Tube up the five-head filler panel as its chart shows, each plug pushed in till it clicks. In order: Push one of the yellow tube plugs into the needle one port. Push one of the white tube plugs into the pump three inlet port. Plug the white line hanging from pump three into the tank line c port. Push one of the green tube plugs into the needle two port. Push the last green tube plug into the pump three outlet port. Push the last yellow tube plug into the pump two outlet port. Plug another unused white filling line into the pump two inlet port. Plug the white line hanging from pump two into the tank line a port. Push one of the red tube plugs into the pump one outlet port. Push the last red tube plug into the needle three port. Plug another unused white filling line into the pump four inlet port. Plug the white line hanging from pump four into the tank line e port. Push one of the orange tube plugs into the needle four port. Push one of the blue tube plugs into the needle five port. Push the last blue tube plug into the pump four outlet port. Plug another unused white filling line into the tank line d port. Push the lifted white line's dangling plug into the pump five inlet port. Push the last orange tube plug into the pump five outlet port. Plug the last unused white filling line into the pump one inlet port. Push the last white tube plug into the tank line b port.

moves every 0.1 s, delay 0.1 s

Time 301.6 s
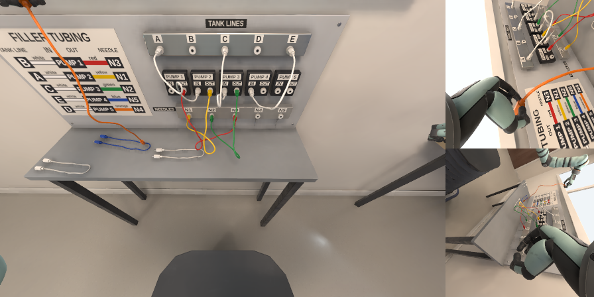C550 R609556302512588546403500525000t515531591i516548592m506537563e634566228 L407510345462572559417502444003t513473590i515452592m506462552e386543284 E500543

L530494453500521502500e487497485
L528496457500518501500e489497487
L526496462500514500500e492496490
L520498471499510500500
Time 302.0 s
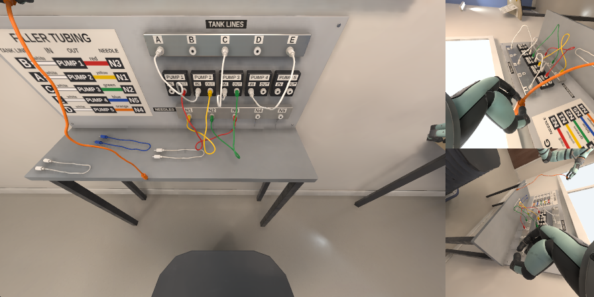C550 R609556302512588546403500525000t515531591i516548592m506537563e634566228 L420508327477569569405500468003t513473590i515452592m506462552e381541278 E500543

L514498479499506500500
L507499488499503499500
hold
Lt502489495i503512493
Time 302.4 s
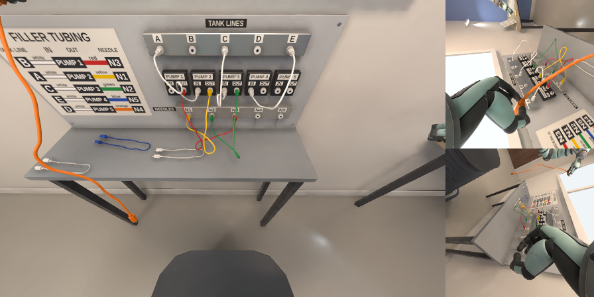C550 R609556302512588546403500525000t515531591i516548592m506537563e634566228 L424507321481569570403500474003t513473590i515452592m506462552e380540276 E500543

Lt502493497i502508495
Lt501494498i501507496
hold
hold
